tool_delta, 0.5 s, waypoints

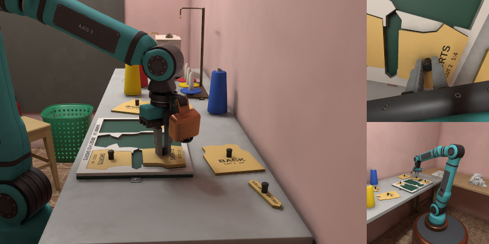R -44 388 941, 0 100 0, 85 0 52, 15. Camera 430, 1 32 95, 100 -2 0

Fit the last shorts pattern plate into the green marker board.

R500500510500500501486
